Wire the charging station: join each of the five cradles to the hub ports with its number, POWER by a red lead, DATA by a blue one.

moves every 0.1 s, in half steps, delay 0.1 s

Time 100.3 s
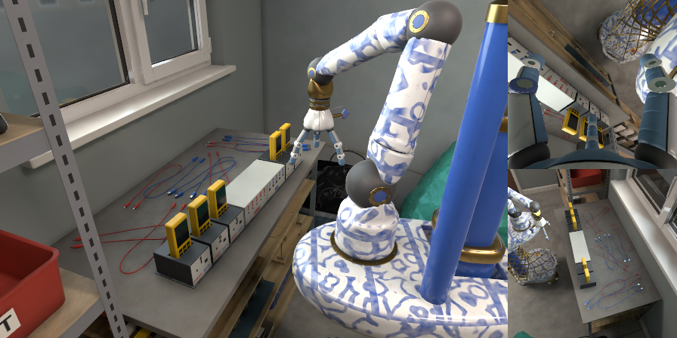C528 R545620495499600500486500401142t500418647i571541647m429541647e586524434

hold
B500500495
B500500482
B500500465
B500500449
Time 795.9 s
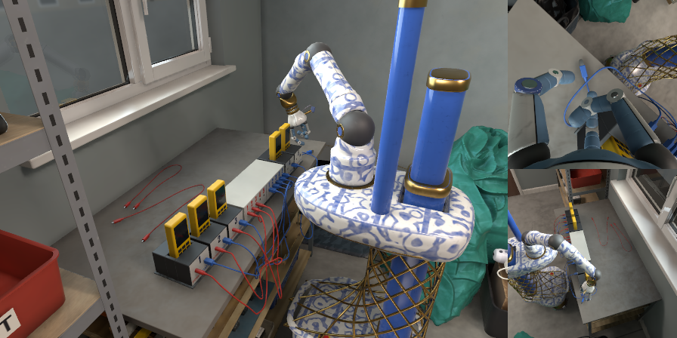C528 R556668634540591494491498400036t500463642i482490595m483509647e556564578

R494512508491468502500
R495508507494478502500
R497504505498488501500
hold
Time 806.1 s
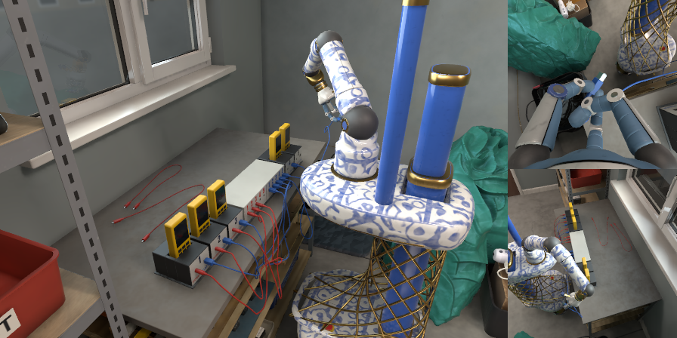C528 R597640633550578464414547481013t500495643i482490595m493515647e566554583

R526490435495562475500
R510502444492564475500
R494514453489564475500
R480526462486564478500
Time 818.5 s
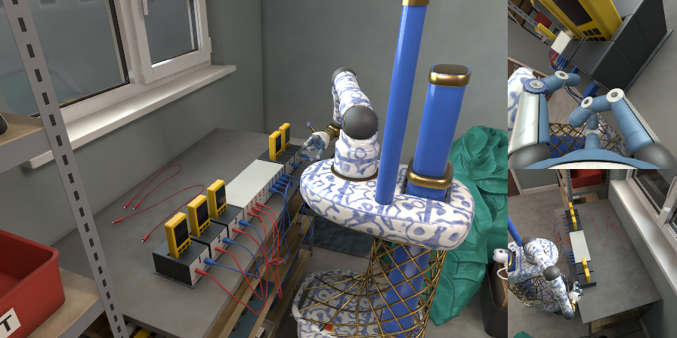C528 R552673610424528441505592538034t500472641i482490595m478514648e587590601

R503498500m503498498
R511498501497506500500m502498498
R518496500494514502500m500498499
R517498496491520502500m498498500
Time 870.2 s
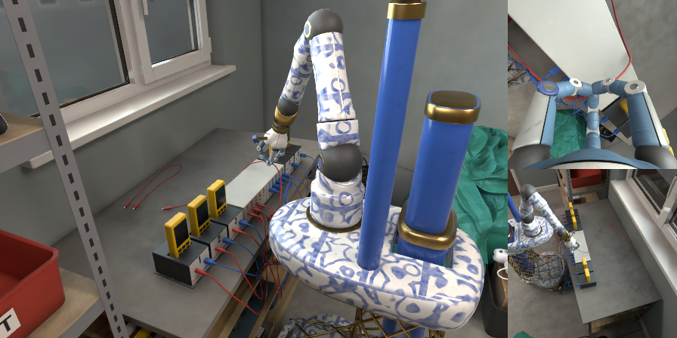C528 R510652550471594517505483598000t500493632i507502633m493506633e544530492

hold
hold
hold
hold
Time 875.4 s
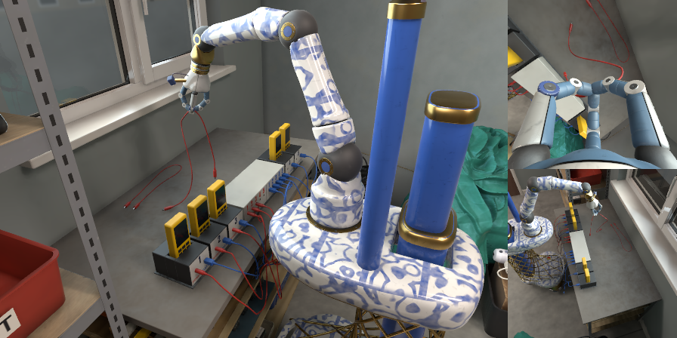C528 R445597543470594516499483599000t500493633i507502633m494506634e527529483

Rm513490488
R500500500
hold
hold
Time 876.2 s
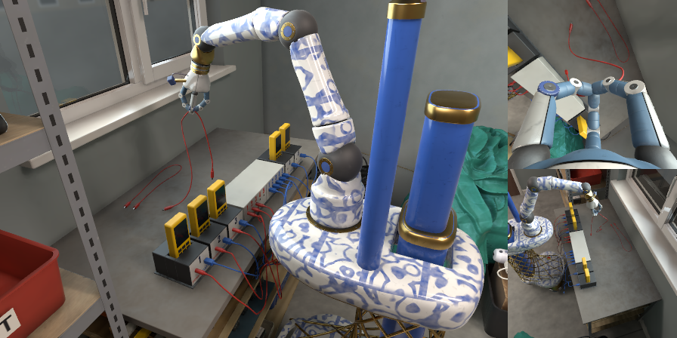C528 R445597543470594516499483599000t500493633i507502634m494506634e527529483

hold
hold
hold
hold
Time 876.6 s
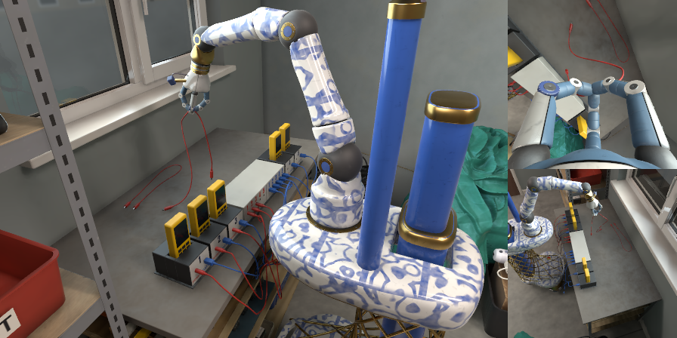C528 R445597543470594516499483599000t500493633i507502634m494506634e527529483

hold
hold
hold
hold
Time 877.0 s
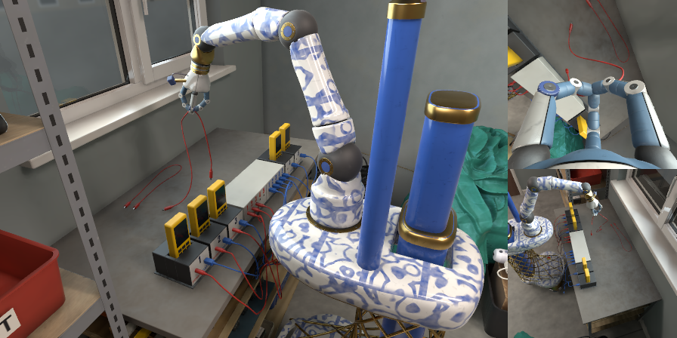C528 R445597543470594516499483599000t500493633i507502634m494506634e527529483

hold
R488516508
R475532517e482518528
R464548526
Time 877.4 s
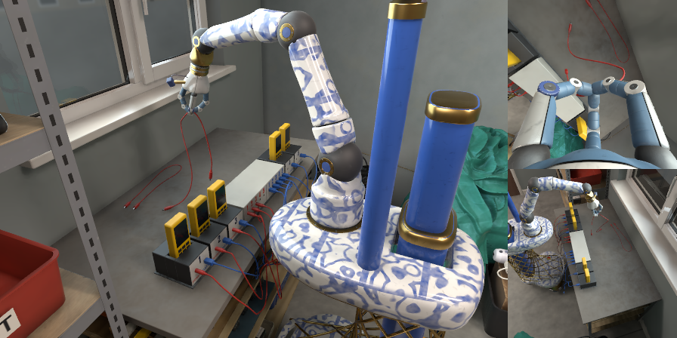C528 R443600544470594516498483599000t500493633i507502634m494506634e525531486

R461556531
R464560538501500502500t500511492i484493487m514489486
R477560546503500503500t500513490i482492484m517488483
R497554555501500504500t500514489i480491482m519487481
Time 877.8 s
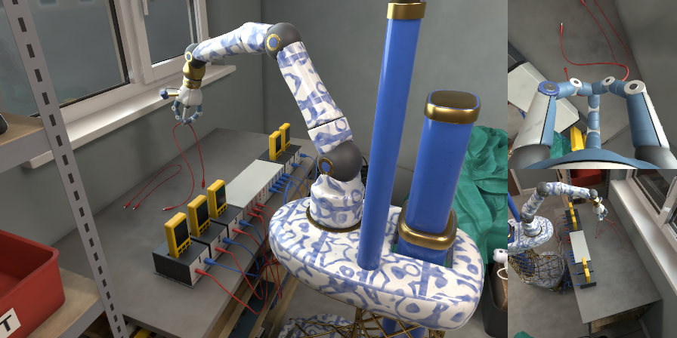C528 R435613553470594516498483598000t500493633i507502633m494506634e517539494

R514550559501500504500t500516487i478489479m521485478
R524548561502500506500i478490479m520486479
R527546562504502505500t500512491i483492485m516488485
R530548559503502503500t500510493i486494489m513490488
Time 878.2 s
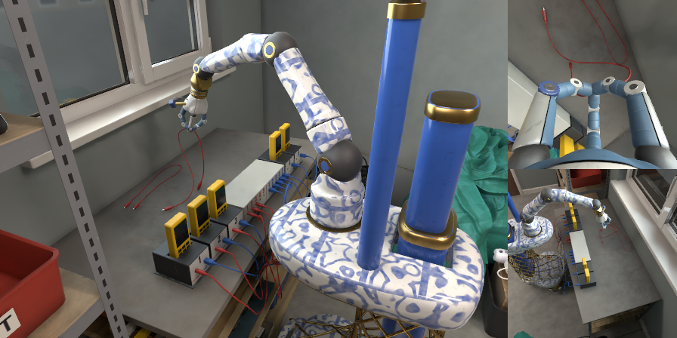C528 R440624566467593517499482598000t500493633i507502633m494506634e518545502

R531550558503502503500
R530552556503504503500
R528552555504506505500
R530552553504506505500i485494488
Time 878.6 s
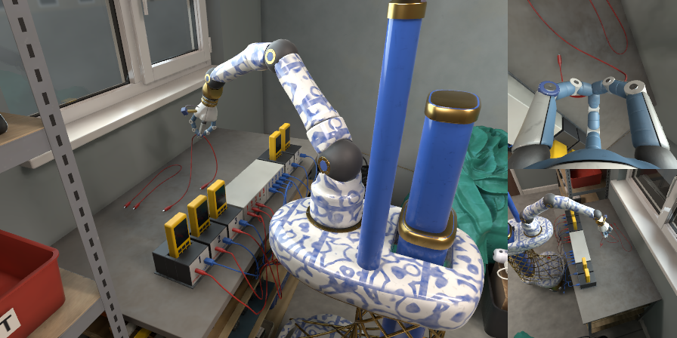C528 R446635578466592520502480598000t500493633i507502634m494506634e519551510

R530554553501504504500
R530554553501504504500
R529556552503506503500
R527556550503506503500
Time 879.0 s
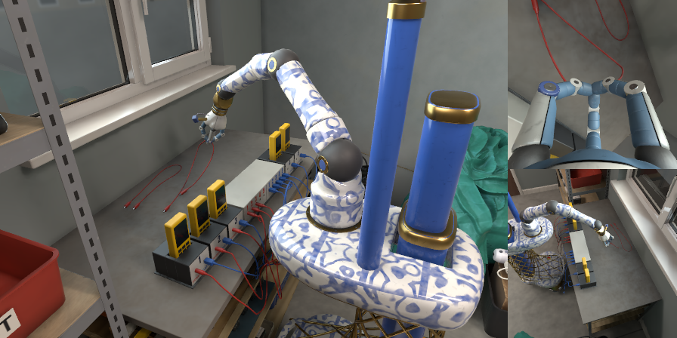C528 R452647590464591522506479598000t500493633i507502634m494507634e521559518

R526560549503506503500
R526562546504506505500
R526562546504506505500
R525562544503506503500t500512491i483492486m515488485
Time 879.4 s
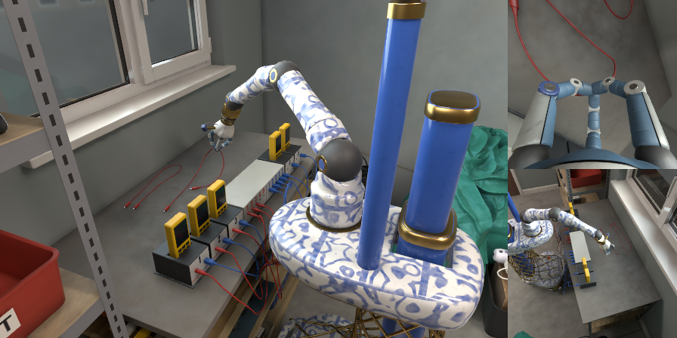C528 R458661601462589525511478597000t500493633i507502634m494507634e523570525

R525562544503506503500t500514489i481491483m518486482
R524564543t500512491i483492486m515488485
R524564540t500511492i484493487m514489486
R520556536501502502500t500513490i482492484m516487483
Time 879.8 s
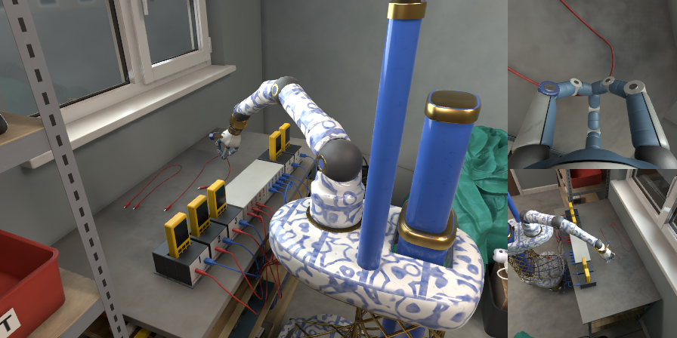C528 R463675610462589526514477596000t500493633i507502634m494507634e525584531

R516544528t500512490i482492485m516488484
R511532519t500510492i485494488m513489487
R509524513t500510493m513489488
R505512509
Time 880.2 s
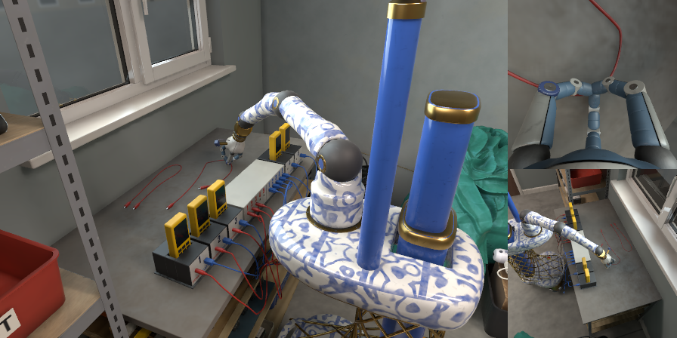C528 R466683615461588527514477596000t500493633i507502634m494507634e525594533

R503504503
hold
hold
hold
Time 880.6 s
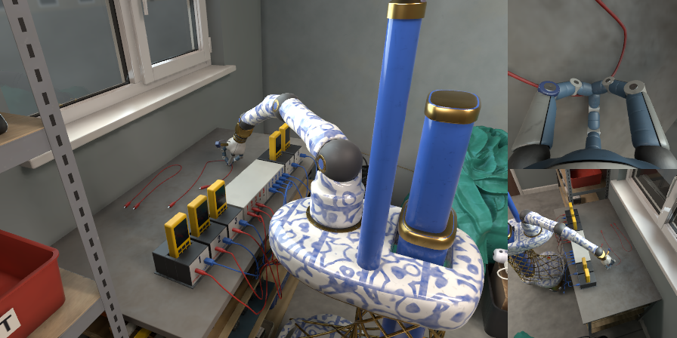C528 R466683615462588527514477596000t500493633i507502634m494507634e525594533

hold
hold
R500502500
R500506500t500505494i490497491m508492490
R498506501t500496498i500503496m498498496
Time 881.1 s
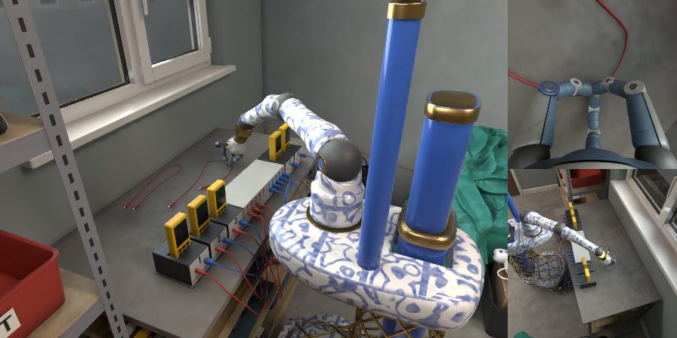C528 R466684615462588527514477596000t500493633i507502634m494507634e525595533

Rt500489500i508507499m491502498
Rt500488501i510509500m489503499
Rt500490502m490504501
Rt500496500i505503501m495502501
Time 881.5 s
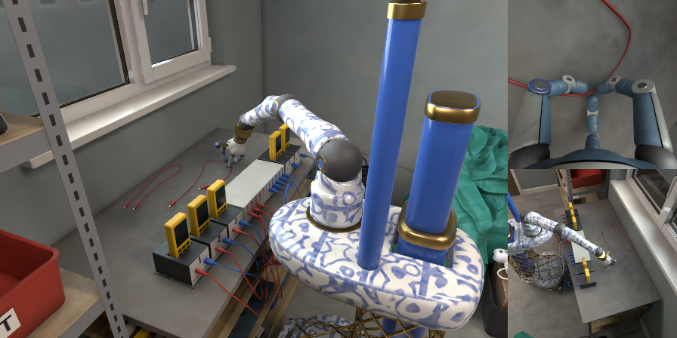C528 R466684615462588527514477596020t500481633i515509632m485509632e525596533

Rt500499500m499501501
hold
hold
R505486496
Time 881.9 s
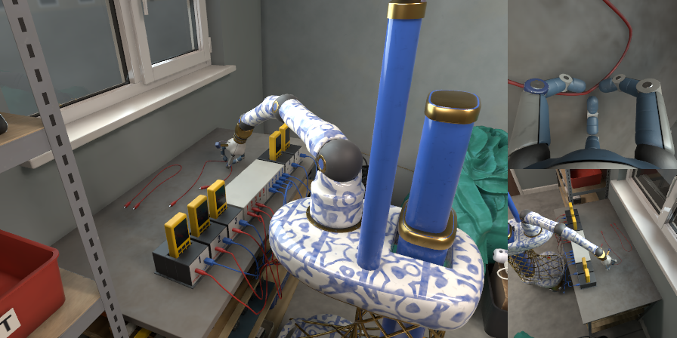C528 R466684615462588527514477596023t500480633i517510633m484510632e525595533

R509468492
R515446490
R516434488e526434491
R515438490
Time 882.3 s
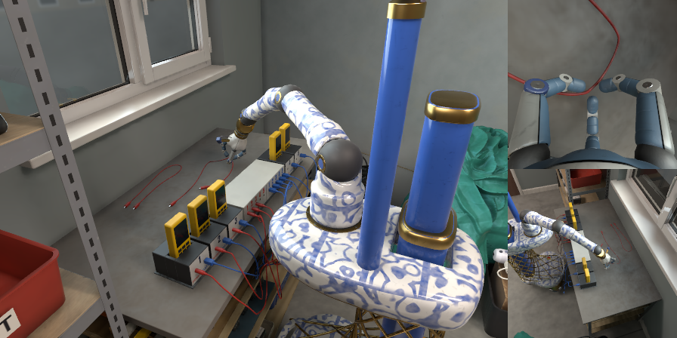C528 R469674613461588527515476596023t500480633i517510633m484510633e529584532

R513450491
R509462492
R508472493
hold
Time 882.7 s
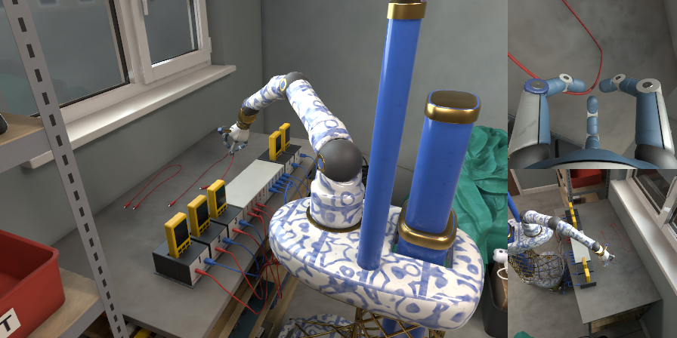C528 R471665612462588527515477596023t500480633i517510633m484510633e532576531

R502496499
hold
hold
Rt500498502i502501502m498501502
Rt500485511i513508511m486507511
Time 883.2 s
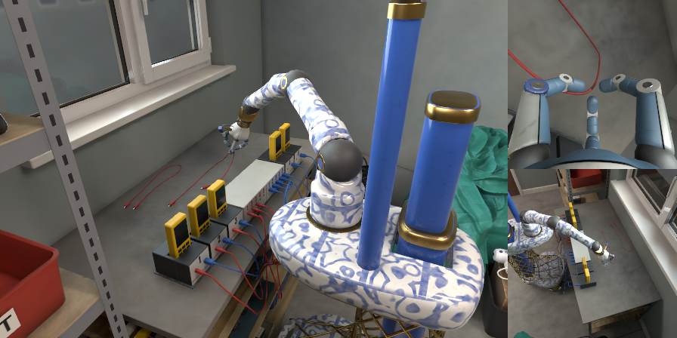C528 R472665611462588527515477596024t500480633i517510633m483510633e532576530

Rt500464516i533519516m467519516
Rt500447512i546527512m453527512
Rt500455503i541524503m459524503
Rt500472497
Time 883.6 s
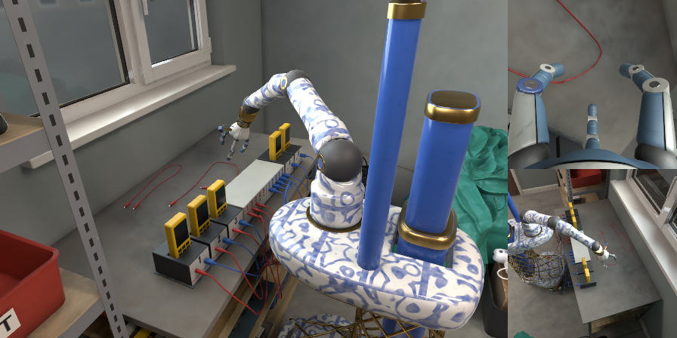C528 R472665611462588527515477596125t500429649i561535649m439535650e532576530

hold
hold
hold
Rt500507501i496497500m503498500
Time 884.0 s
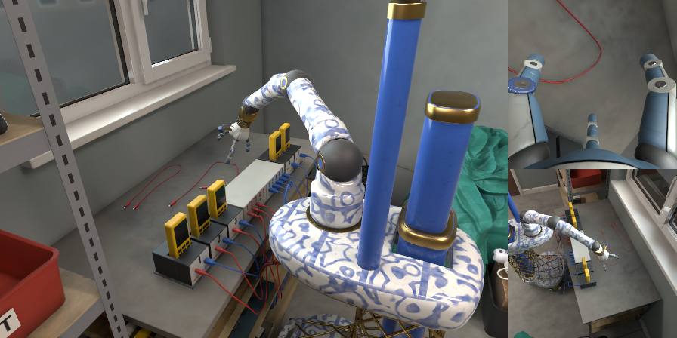C528 R472665611462588527515477596142t500418646i571541647m430541647e532576530

Rt500510503i481489506m512493504
Rt500509502i480488505m512493503
Rt500508501i480488504m512493503
Ri480488502m509495501
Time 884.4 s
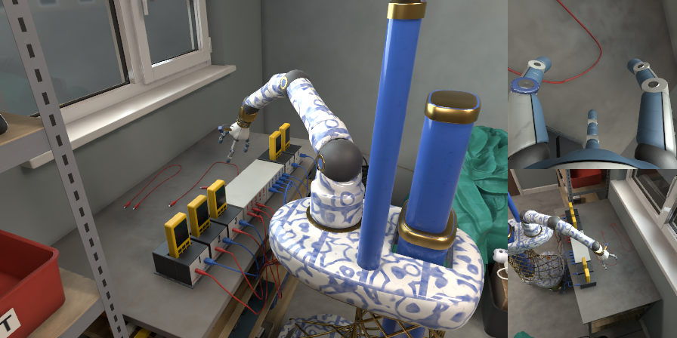C528 R472665611462588527515477596116t500429649i551530652m442534650e532576530

Rt500506500i480488500m508495500
Rt500507500i480488498m507496499
Rt500508500i480489497m506496499
Rt500509499i480489495m506496499
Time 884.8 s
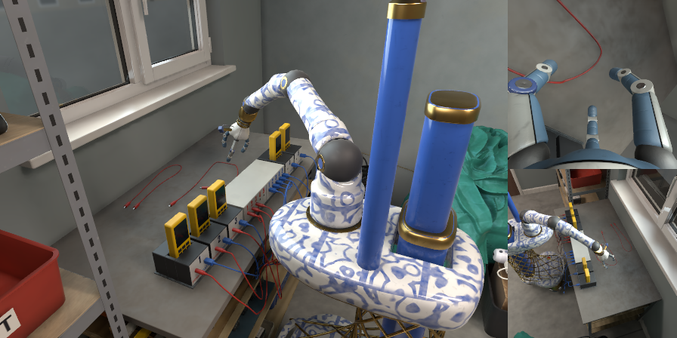C528 R472665611462588527515477596085t500438649i528516651m451528650e532576530

Rt500511498i481489493m506496498
Rt500509498i482489492m506497498
Ri483490490m506497498
R499500498i483491488m504498498
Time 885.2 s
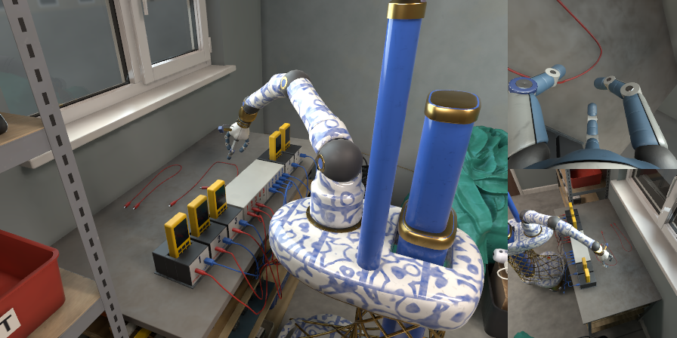C528 R472665611462588527515477596054t500449647i505503642m458524648e532576530

R494500481500498503500i484491488
R486500459500494506500i485492486
R476500436499490508500i488493486
R471502420496488511500i492495488
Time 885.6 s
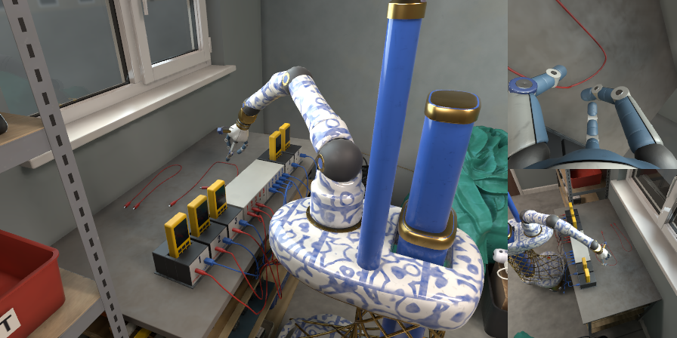C528 R468665603457587525512477597058t500449647i487493626m461523646e534571529

R470504410495488512500i495497490
R468504404496486514500i497498491
R466506402495486515500i498499492
R469508408493486514500i499499492
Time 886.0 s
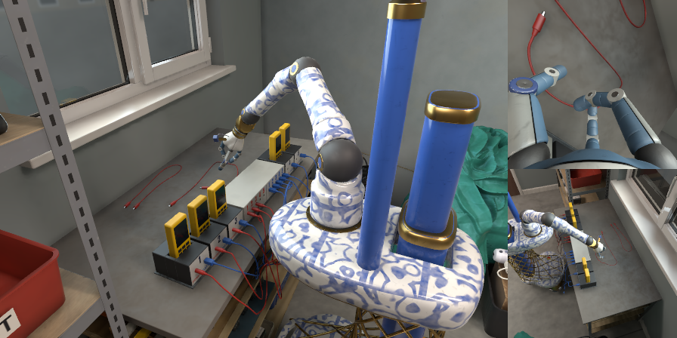C528 R461667583447583518504481598062t500449647i482490614m461523646e540565527

R472508421494488511500t500505498i499500493
R478506437495490510500t500504498i500500493
R484506453495494507500i500500493
R488504468497496505500t500503498i500500493
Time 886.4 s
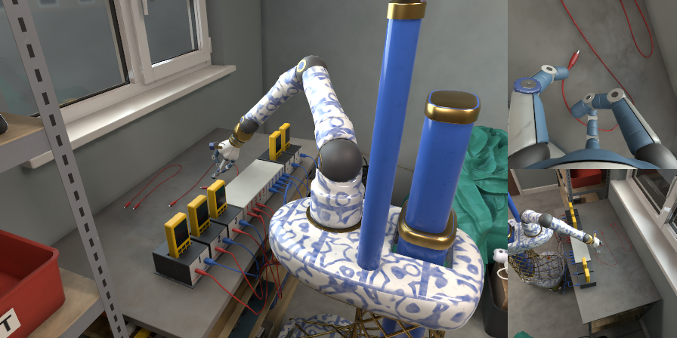C528 R456668568440579512499484599060t500453645i481489605m461523646e544565528

R494502484i500500493
R499500496t500502498i501500493
Rt500502498i501500494
Rt500503498
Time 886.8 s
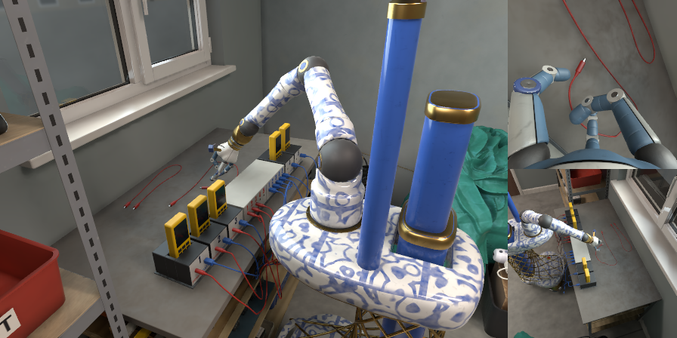C528 R455668566439579511498485599057t500456642i482489596m461523646e545565528

Rt500496499m508495500
Rt500507498m508495503
Rt500508498m508495504
Rm508495503
Rt500503499m512493500
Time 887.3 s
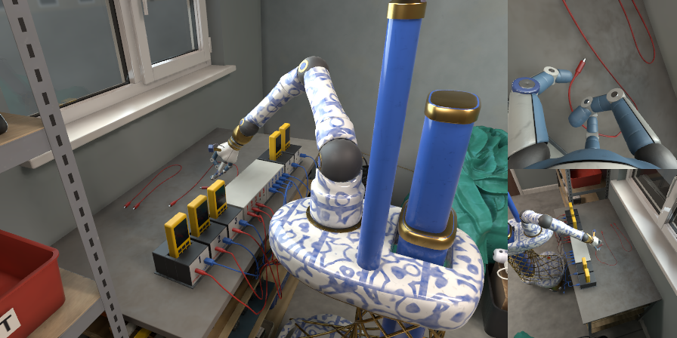C528 R455668566439579511498485599047t500463640i482489595m468518650e545565528

Rm514492498
Rm514492497
Rm514492497
Rt500499501m513493496
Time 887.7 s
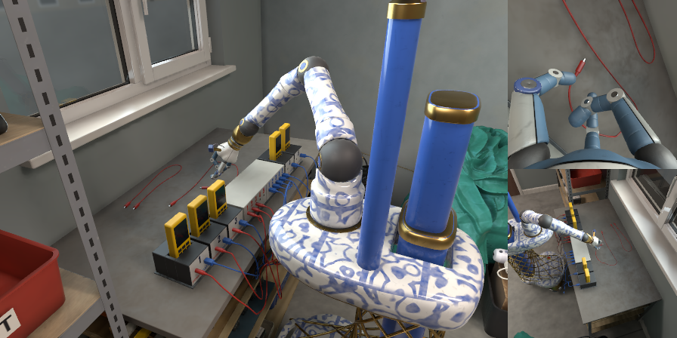C528 R455668566439579511498485599034t500465639i482489595m483509648e545565528

Rm511494497
hold
Rt500499501
hold
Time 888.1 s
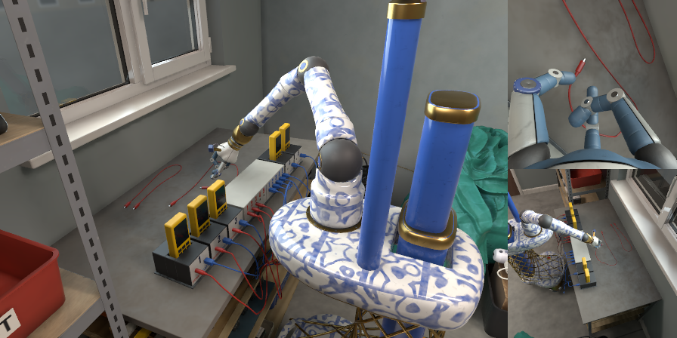C528 R455668566439579511498485599026t500464640i482489595m495503645e545565528

R497502500
R486514499500502500500
R473528497500506500500
R466538495500508500500
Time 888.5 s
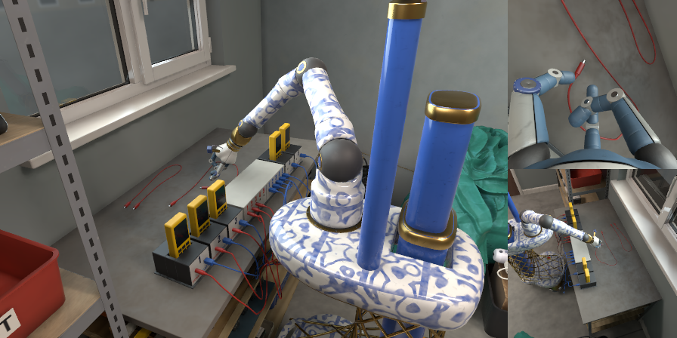C528 R452672566439579512500485599026t500463641i482489595m496502645e541567529

R466542495500506500500
R478538495500504500500
R489530496
R497522500502502499500
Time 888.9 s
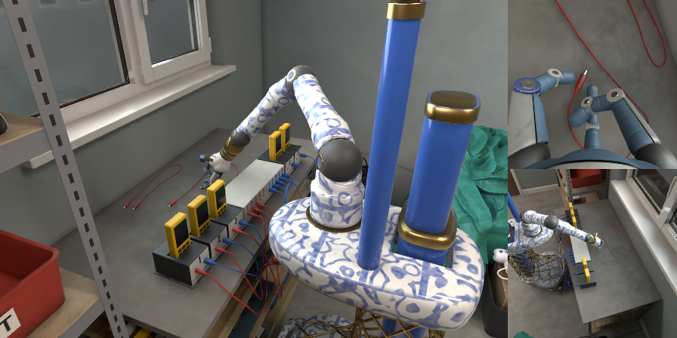C528 R447680565440579514503485599026t500463641i482489595m496502645e536573531

R500518500
R502514499
R500508500
R500504500
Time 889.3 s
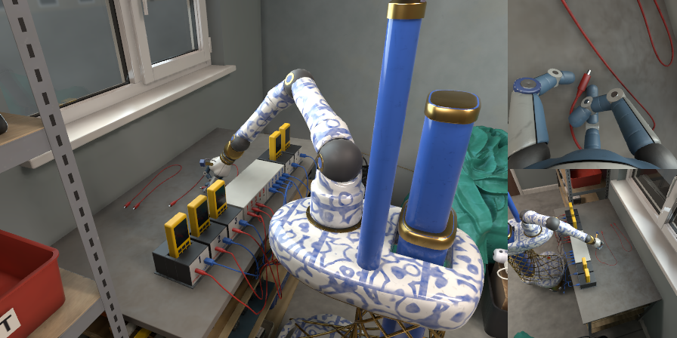C528 R447683565440579514503485599026t500463641i482489595m496502645e535575531

Rt500501499
R500502500500500500500t500501499
Rt500501499
hold
Rm500500499
Rt500501499m499500499
R501498502
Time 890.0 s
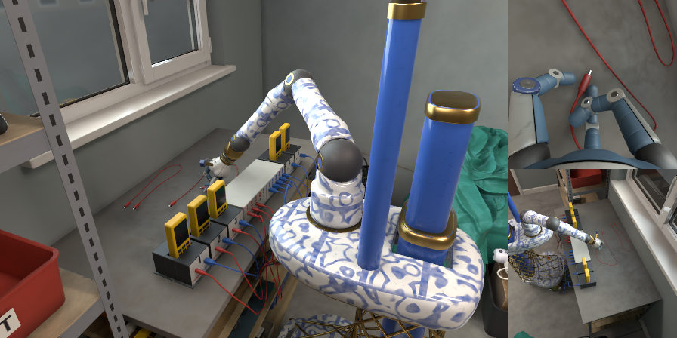C528 R447683565440579514503485599024t500465639i482489595m497502644e535576531

hold
Rm500500501
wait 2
Rt500495502
Rt500494503
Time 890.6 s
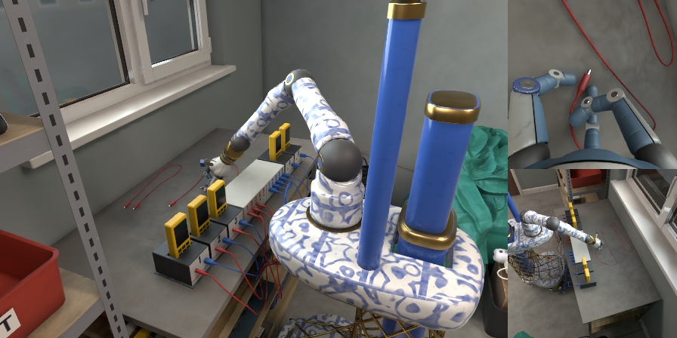C528 R447683565440579514503485599025t500465639i482489595m496502644e535575531

hold
Rt500497501
Rt500498500
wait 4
Rt500511500
Rt500514500
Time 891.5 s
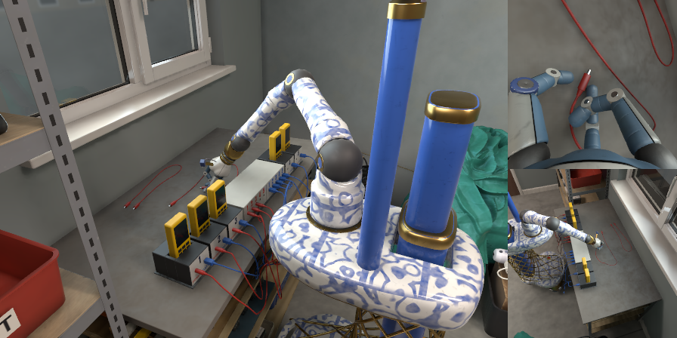C528 R447683565440579514503485599026t500463640i482489595m496502644e535575531

hold
Rt500505499
hold
hold
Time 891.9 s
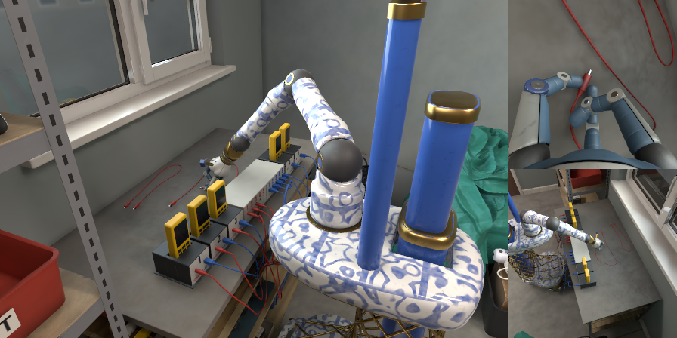C528 R447683565440579514503485599018t500475640i482489595m496502644e535575531

hold
hold
hold
Rt500515502
hold
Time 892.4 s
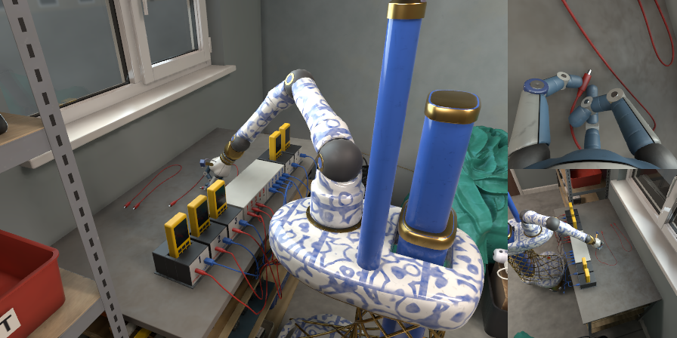C528 R447683565440579514503485599018t500475640i482489595m496502644e535575531

Rt500515501
Rt500519495m501497498
R498502501t500523490m502492496
Rt500524486m503486494
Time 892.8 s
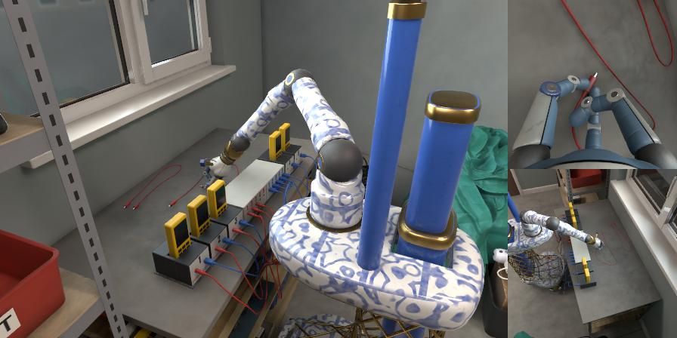C528 R447682565440579514503485599012t500490643i482489595m494510647e535575531

Rt500522486m506479491
Rt500518489m510477489
Rt500514491m510477489
hold
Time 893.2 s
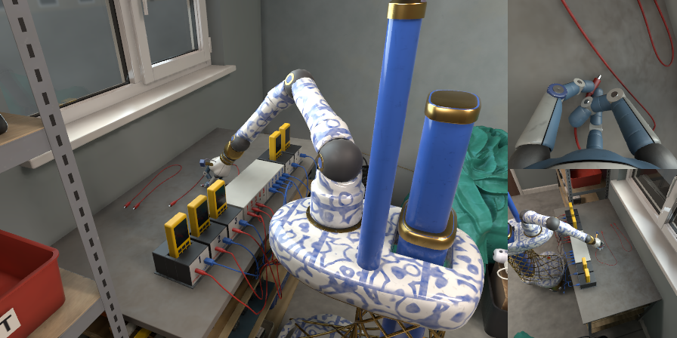C528 R447683565440579514503485599011t500495643i482489595m495513646e535575531

hold
Rt500489498m503481495
Rt500487501m507479492
Rt500487501m508479491
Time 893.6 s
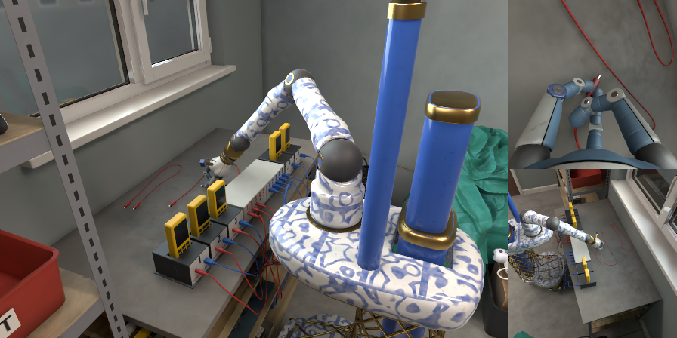C528 R447683565440579514503485599012t500488642i482489595m496508645e535575531

Rt500487500m507480490
Rt500487499m503482492
Rt500487499m499488496
Rt500488498m491500504
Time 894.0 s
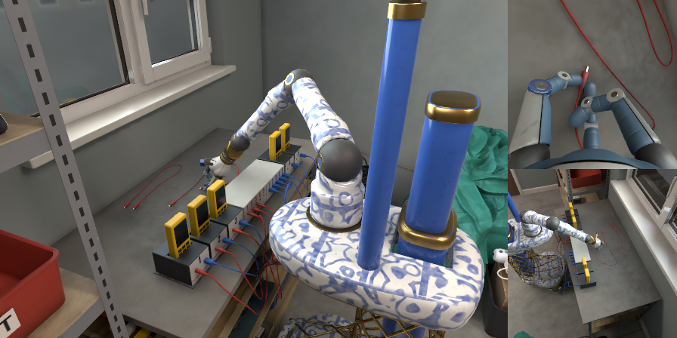C528 R447682565440579514503485599026t500470643i482489595m503489636e535575531

Rt500488497m487515511
Rt500488497m490522512
Rt500497497m490523510
Rt500505497m497511503
